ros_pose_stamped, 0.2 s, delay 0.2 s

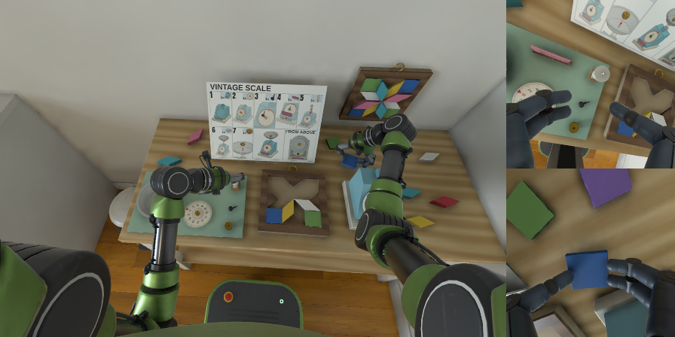R 631 -341 839, 1 -2 -100, -36 -93 1, 41, tips 0 -30 129, 12 28 131, -12 28 131. L 442 123 942, 37 -10 -92, 25 -95 20, 48, tips 0 33 130, 12 -32 131, -12 -32 131. Base. Camera 101 4 1621, 51 4 -86, 7 -100 0
right_pose: {position: {x: 0.6313, y: -0.3407, z: 0.8391}, orientation: {x: 0.983, y: -0.183, z: 0.007, w: 0.008}}
right_gripper: {position: 0.0413}
right_thumb: {thumb_x: 0.0000, thumb_y: -0.0302, thumb_z: 0.1290}
right_index: {index_x: 0.0115, index_y: 0.0281, index_z: 0.1310}
right_middle: {middle_x: -0.0115, middle_y: 0.0283, middle_z: 0.1310}
left_pose: {position: {x: 0.4422, y: 0.1229, z: 0.9415}, orientation: {x: 0.971, y: 0.141, z: 0.179, w: 0.078}}
left_gripper: {position: 0.0481}
left_thumb: {thumb_x: 0.0000, thumb_y: 0.0330, thumb_z: 0.1297}
left_index: {index_x: 0.0115, index_y: -0.0322, index_z: 0.1305}
left_middle: {middle_x: -0.0115, middle_y: -0.0322, middle_z: 0.1306}
base: {forward: 0.0000, left: 0.0000, turn_left: 0.000}

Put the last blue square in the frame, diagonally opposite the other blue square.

right_pose: {position: {x: 0.6217, y: -0.2778, z: 0.8798}, orientation: {x: 0.994, y: -0.060, z: 0.094, w: 0.002}}
right_gripper: {position: 0.0267}
right_thumb: {thumb_x: 0.0000, thumb_y: -0.0201, thumb_z: 0.1254}
right_index: {index_x: 0.0115, index_y: 0.0204, index_z: 0.1284}
right_middle: {middle_x: -0.0115, middle_y: 0.0205, middle_z: 0.1284}
left_pose: {position: {x: 0.4425, y: 0.1233, z: 0.9414}, orientation: {x: 0.971, y: 0.141, z: 0.179, w: 0.078}}
left_gripper: {position: 0.0484}
left_index: {index_x: 0.0115, index_y: -0.0319, index_z: 0.1306}
left_middle: {middle_x: -0.0115, middle_y: -0.0319, middle_z: 0.1306}
base: {forward: 0.0000, left: 0.0001, turn_left: 0.000}
